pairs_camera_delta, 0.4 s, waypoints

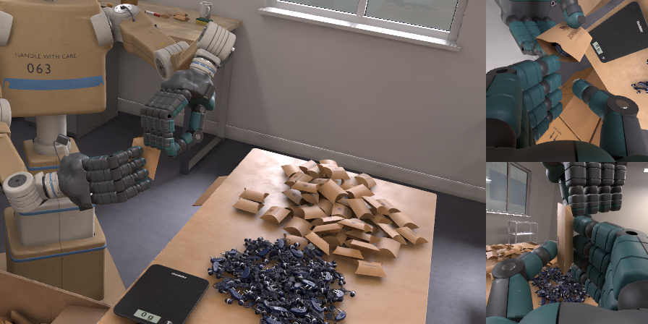R -254 10 1372, 97 -23 12, 19 32 -93, 21, tips 0 -27 180, 43 19 183, 14 19 183, -14 19 183, -43 19 183. L -173 -45 1324, -41 90 -13, 67 40 63, 16, tips 0 22 180, 43 -19 183, 14 -19 183, -14 -19 183, -43 -19 183. Camera 948, 12 -90 -43

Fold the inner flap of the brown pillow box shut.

R: position x=-2 y=+0 z=+0 rotation rx=-0.5 ry=+0.2 rz=-0.1 grip=-15 thumb thumb_x=+0 thumb_y=+14 thumb_z=-4 index index_x=+0 index_y=-6 index_z=-2 middle middle_x=+0 middle_y=-7 middle_z=-2 ring ring_x=+0 ring_y=-7 ring_z=-3 little little_x=+0 little_y=-6 little_z=-2 | L: position x=+0 y=+0 z=+0 rotation rx=+0.2 ry=+0.3 rz=+0.5 grip=-1 thumb thumb_x=+0 thumb_y=-1 thumb_z=+0 index index_x=+0 index_y=+0 index_z=+0 middle middle_x=+0 middle_y=+0 middle_z=+0 ring ring_x=+0 ring_y=+0 ring_z=+0 little little_x=+0 little_y=+0 little_z=+0
